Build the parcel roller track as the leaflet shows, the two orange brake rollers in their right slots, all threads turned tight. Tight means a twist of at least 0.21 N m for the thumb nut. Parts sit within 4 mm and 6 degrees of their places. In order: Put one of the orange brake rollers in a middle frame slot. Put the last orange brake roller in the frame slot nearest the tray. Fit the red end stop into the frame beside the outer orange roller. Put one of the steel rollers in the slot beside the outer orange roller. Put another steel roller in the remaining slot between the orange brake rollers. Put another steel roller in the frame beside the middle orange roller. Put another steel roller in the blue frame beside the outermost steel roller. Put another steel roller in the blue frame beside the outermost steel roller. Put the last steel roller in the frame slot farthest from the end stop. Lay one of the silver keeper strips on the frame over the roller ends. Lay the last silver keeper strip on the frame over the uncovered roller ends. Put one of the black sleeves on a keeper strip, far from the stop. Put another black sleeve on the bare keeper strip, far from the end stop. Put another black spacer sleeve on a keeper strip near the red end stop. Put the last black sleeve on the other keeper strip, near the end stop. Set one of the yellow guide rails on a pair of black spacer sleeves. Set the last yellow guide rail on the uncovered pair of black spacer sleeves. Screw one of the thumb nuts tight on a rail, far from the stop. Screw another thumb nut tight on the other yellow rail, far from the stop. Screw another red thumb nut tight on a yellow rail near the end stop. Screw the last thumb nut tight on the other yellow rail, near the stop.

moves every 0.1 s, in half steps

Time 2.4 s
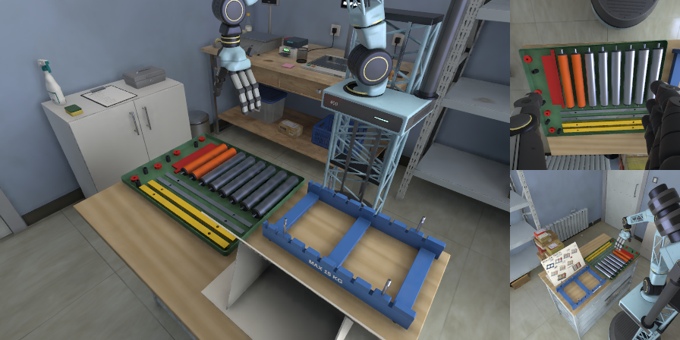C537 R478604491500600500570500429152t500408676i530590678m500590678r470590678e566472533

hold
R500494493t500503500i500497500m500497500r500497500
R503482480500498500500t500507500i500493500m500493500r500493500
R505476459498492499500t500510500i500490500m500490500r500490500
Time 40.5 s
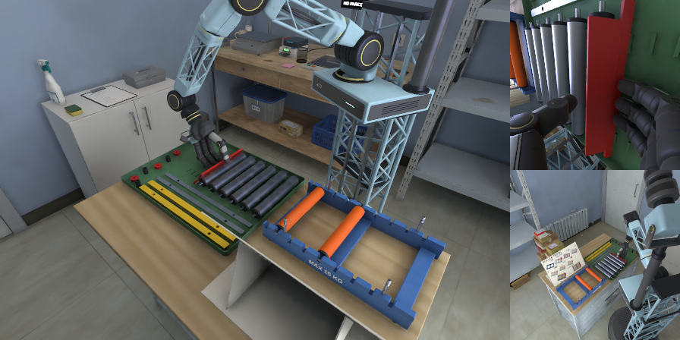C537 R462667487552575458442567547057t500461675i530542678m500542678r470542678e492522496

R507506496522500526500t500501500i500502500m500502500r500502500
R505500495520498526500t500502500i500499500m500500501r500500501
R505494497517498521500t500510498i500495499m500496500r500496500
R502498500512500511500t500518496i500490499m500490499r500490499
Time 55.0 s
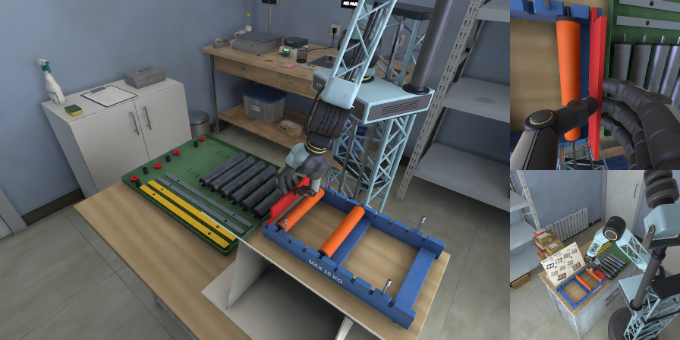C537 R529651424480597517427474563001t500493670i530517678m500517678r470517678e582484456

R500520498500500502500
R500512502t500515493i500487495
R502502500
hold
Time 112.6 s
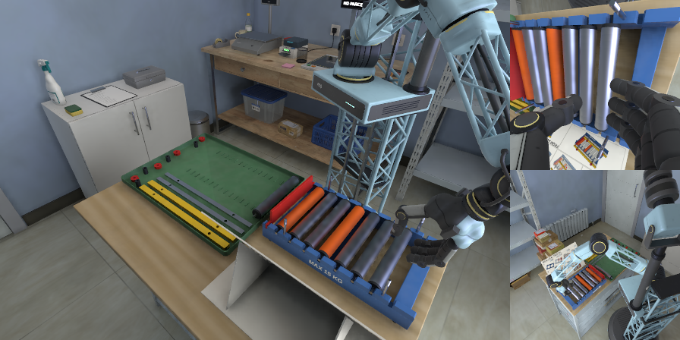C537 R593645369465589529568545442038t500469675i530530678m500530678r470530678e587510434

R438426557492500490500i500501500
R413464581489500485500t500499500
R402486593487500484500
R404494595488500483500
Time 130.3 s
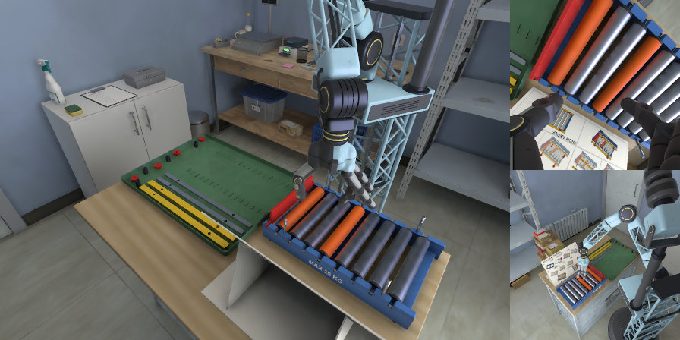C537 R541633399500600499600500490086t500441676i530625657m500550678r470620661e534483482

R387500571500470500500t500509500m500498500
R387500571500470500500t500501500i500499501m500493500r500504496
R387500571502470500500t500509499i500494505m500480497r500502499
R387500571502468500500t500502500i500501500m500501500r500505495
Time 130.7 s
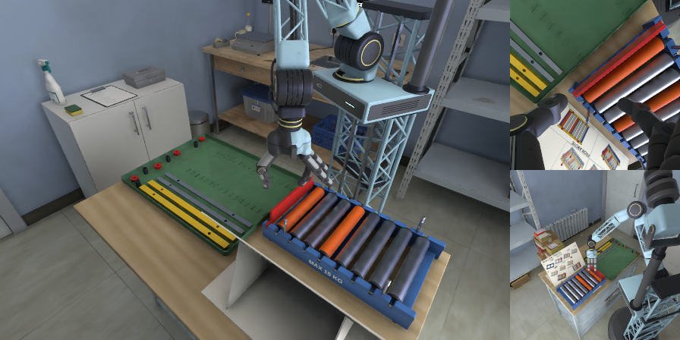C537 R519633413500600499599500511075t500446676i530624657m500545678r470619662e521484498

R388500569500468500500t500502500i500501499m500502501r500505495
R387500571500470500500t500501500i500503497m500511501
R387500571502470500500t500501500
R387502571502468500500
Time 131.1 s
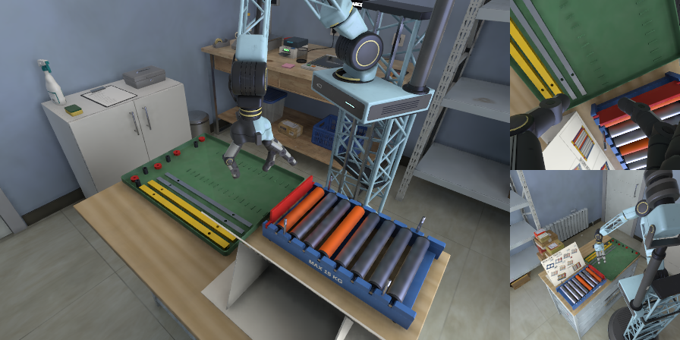C537 R495633428501600500594499535072t500450676i530624657m500545678r470624657e510488515

R388502569500468502500
R387500571500468502500
R387500571500470500500
R388500569500470500500
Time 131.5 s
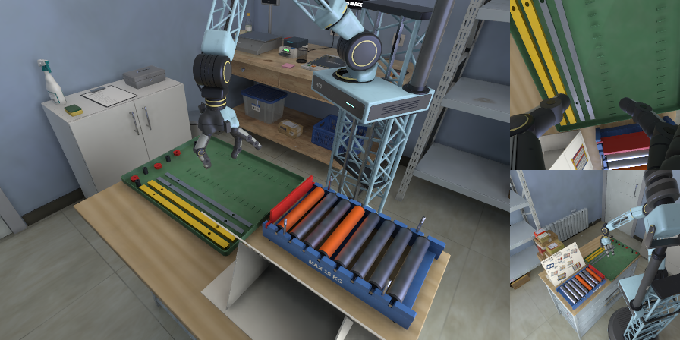C537 R467633445501600500581499559074t500450676i530624657m500548678r470624657e501494530

R388504569500470502500
R397518565500472502500
R412540554500474502500
R444566535501484502500
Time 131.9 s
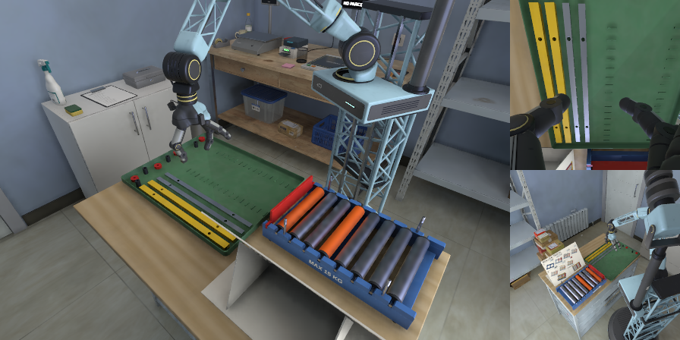C537 R445638459501600500566500575074t500450676i530624657m500548678r470624657e493504542

R473582516501494502500e465554499
R493588502
R500584498500500502500
R503568497
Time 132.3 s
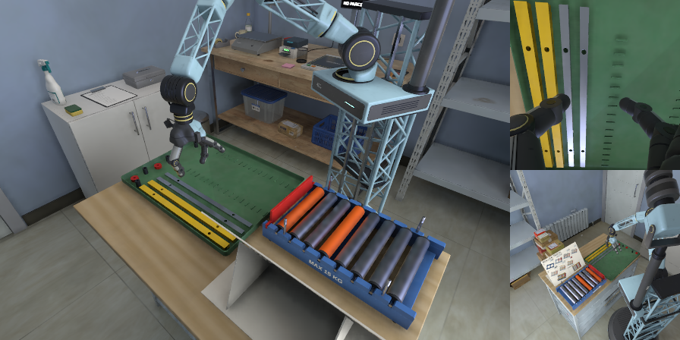C537 R441656461501600500563499577074t500450676i530624657m500548678r470624657e485516541

R502548499
R502526500
hold
hold
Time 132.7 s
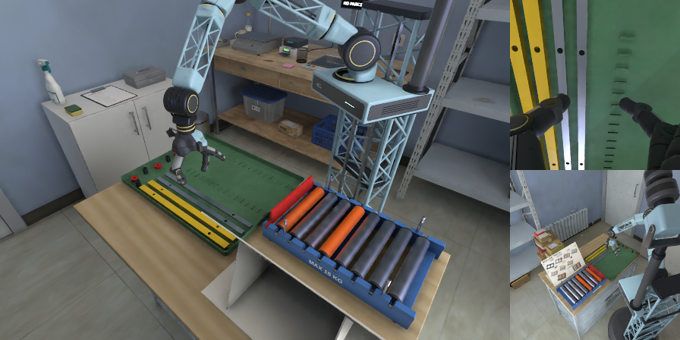C537 R441663461500600500563500577074t500450676i530624657m500548678r470624657e484519539

hold
R518504492
R537510483502500499500
R550514475505500497500
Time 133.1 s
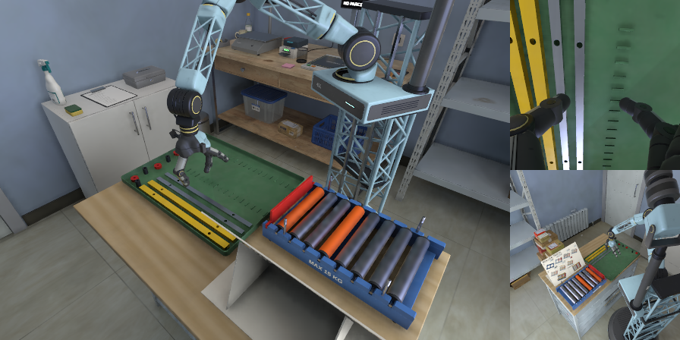C537 R445664459500600501563499577074t500450676i530624657m500548678r470624657e484518537

R554516474
R553518476502500499500
R549518477502500499500
R535522484502500499500
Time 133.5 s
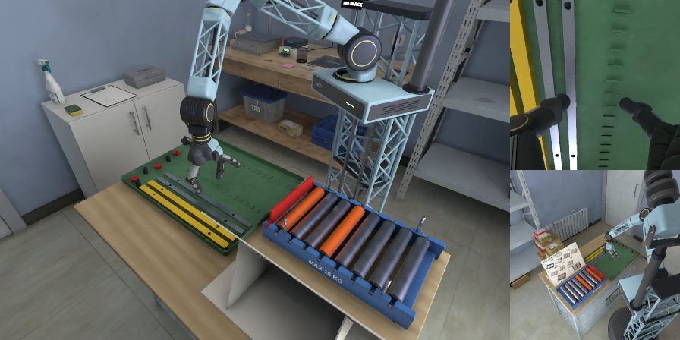C537 R455667455501600503563497577074t500450676i530624657m500548678r470624657e485518530

R518526494502500499500
R514518510
R515506520
R522500528
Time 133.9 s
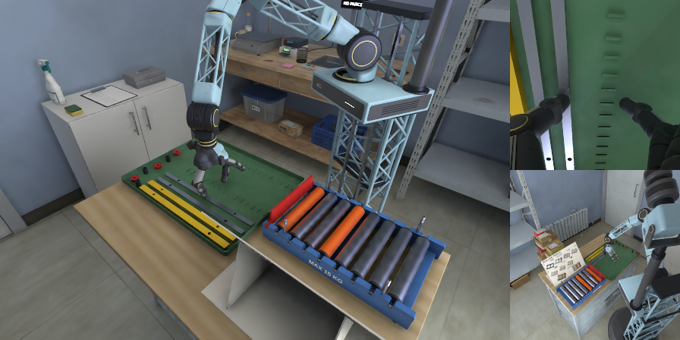C537 R460671455502600504563496577075t500449676i530624657m500548678r470624657e485518528

R522500528
R520500526
R519500523
R510496511
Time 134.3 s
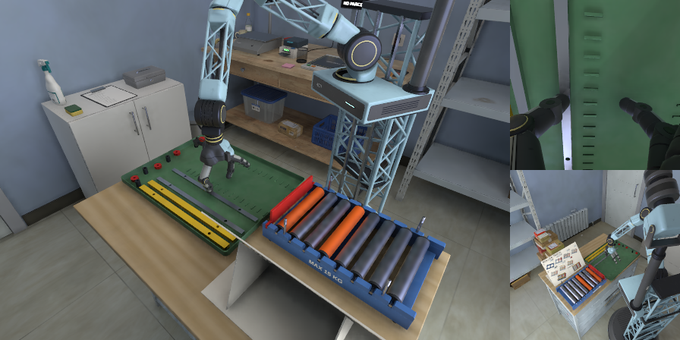C537 R464671461502600504563496577075t500449676i530624657m500548678r470624657e487514531

R497492495m500498500
R481496477500500500500t500502500m500497500
R471502466t500507499i500497503m500490499r500497503
R470508464t500501500i500501500m500498498r500501500
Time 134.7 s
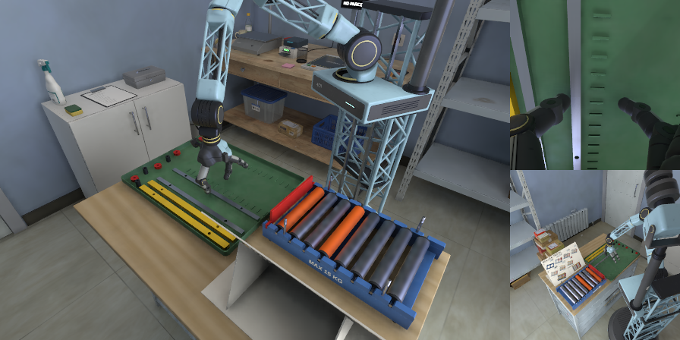C537 R461670457502600504563496577069t500452676i530624657m500544678r470624657e486517529

R473508466t500503495m500497493
R486506482t500503493i500501499m500499493r500501499
R495502495t500504493m500499494
Rt500503499i500499501m500497499r500499501
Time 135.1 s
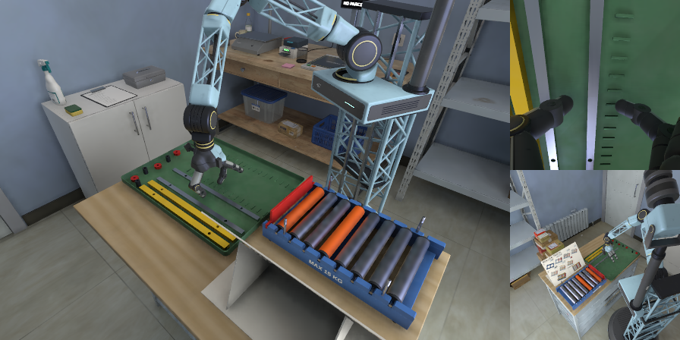C537 R458672452502600504563496577060t500456670i530624657m500540670r470624657e484520527

Rt500506499i500493506m500490497r500493506
Rt500501496i500501500m500498495r500501500
Rt500504490m500497490
Rt500505489m500497492
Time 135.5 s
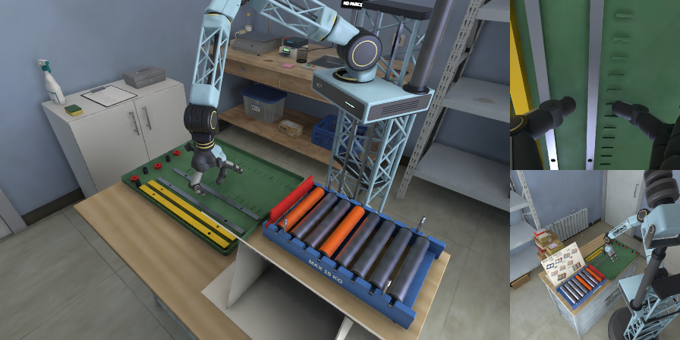C537 R458672452502600504563496577051t500461666i530623658m500535664r470623658e484520526

Rt500508492m500493495
Rt500507496m500491499
Rt500505499m500495500
Rt500504501m500495500
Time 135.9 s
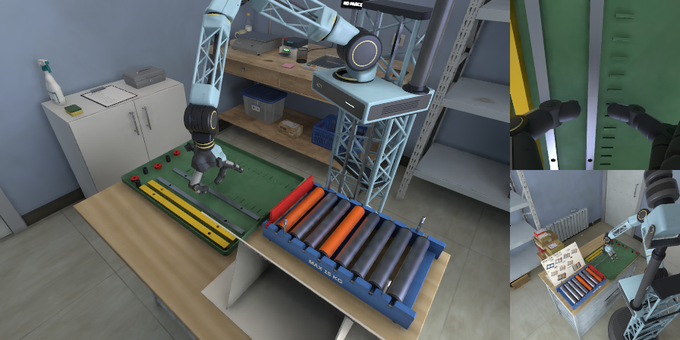C537 R458672452502600504563496577034t500469656i530625657m500526660r470625657e484520526

Rt500504501m500497500
Ri500499501m500498499r500499501
Rt500505498i500495505m500494497r500495505
Rt500501500i500500501m500499500r500500501
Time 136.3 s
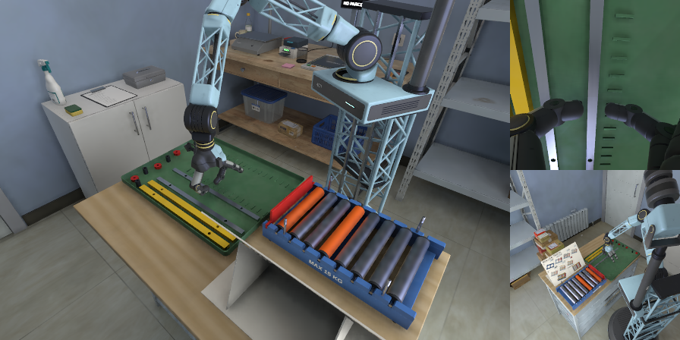C537 R458672452502600504563496577026t500473657i530624658m500523659r470624658e484520526

Rm500499500
Rt500503500i500499501m500495499r500499501
Rt500499501i500501499m500501501r500501499
Rt500501500
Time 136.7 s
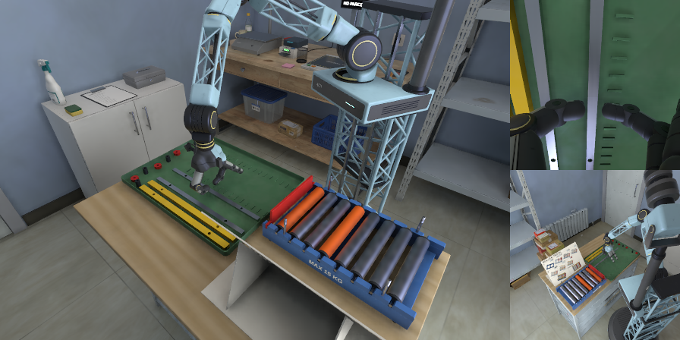C537 R458672452502600504563496577021t500475657i530623659m500519658r470623659e484520526

Ri500502498r500502498
Rm500502501
Ri500503497r500503497
hold
R499508498498500501500
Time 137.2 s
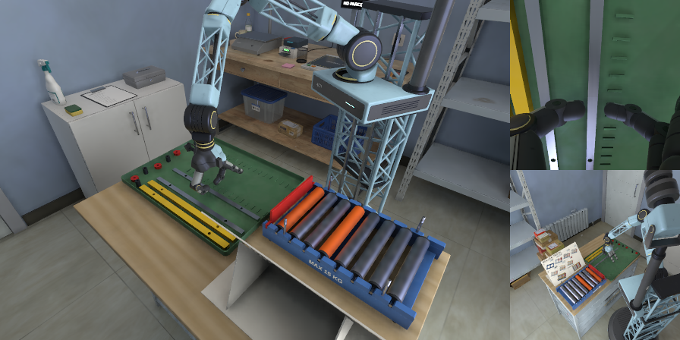C537 R458672452502600503563496577025t500475657i530622659m500523660r470622659e484520526

R499516498495500503500
R500520500
R500518500
R500514500
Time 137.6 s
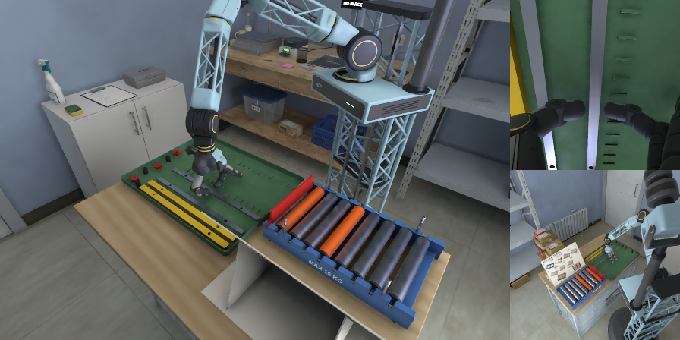C537 R457676452501600502563498577025t500475657i530622659m500523660r470622659e483522526

R500508500
R500504502
hold
hold
Rt500502501i500502498m500498500r500502498
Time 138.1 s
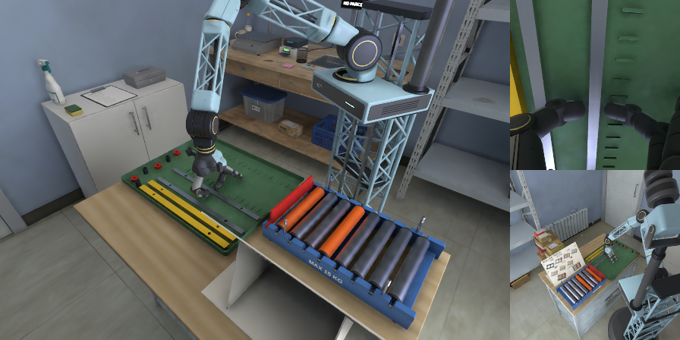C537 R457677452501600502563498577025t500475657i530622659m500523660r470622659e483523526

Rt500505501m500495500
hold
Rt500504500i500503497m500495500
Rt500504500m500495500
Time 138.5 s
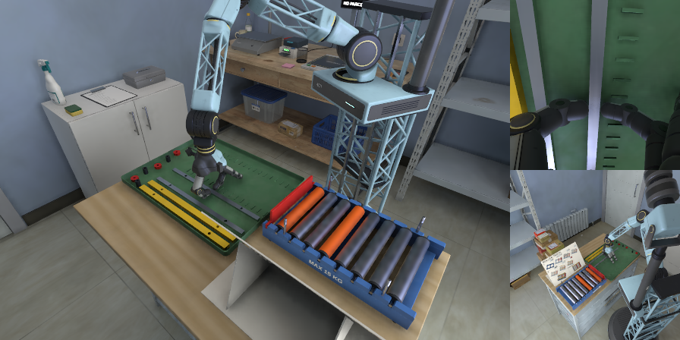C537 R457677452501600502563498577014t500479658i530621660m500517660r470621660e483523526

Rm500495500
Rt500504500m500495500
Rt500504499m500499500
Rt500501498m500497498
Rt500502498i500501499m500495497r500501499
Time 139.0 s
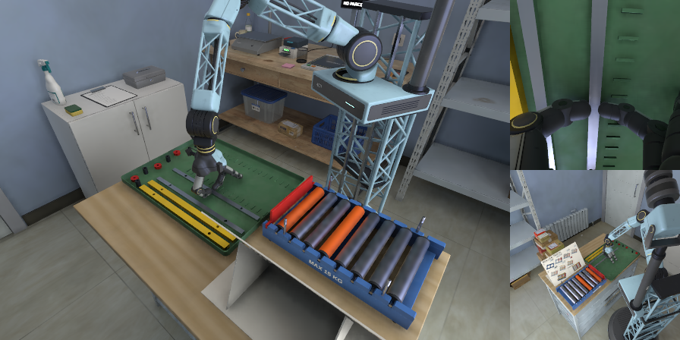C537 R457677452501600502563498577009t500482658i530621660m500514660r470621660e483522526

Rt500502498i500499500m500494497r500499500
Ri500499501r500499501
Rt500503498i500499500m500493497r500499501
Rt500504498i500500499r500499500
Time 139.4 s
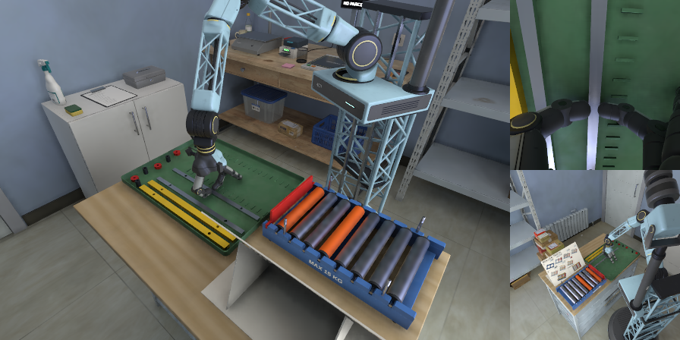C537 R457677452501600502563498577009t500482658i530617663m500514660r470618663e483522526

Ri500499501m500492497r500498501
Rt500505498i500492505m500491496r500498502
Rt500505497m500490495r500493505
Rt500506497i500494504m500489495
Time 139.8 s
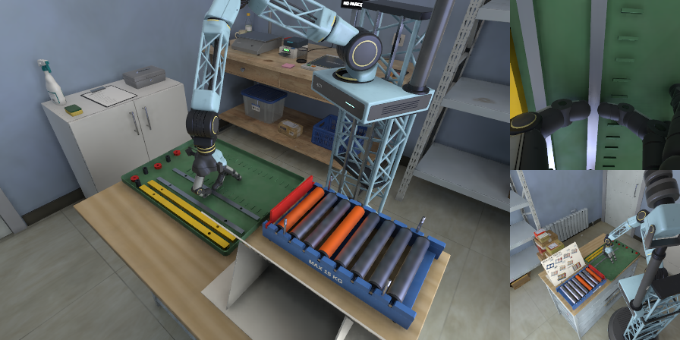C537 R457677452501600502563498577008t500482658i530610668m500514660r470613667e483522526

R499502498t500507496i500493504m500489494
Rm500488493r500495503
Rt500508496i500492505m500487493r500494504
R500502500i500492504r500493504
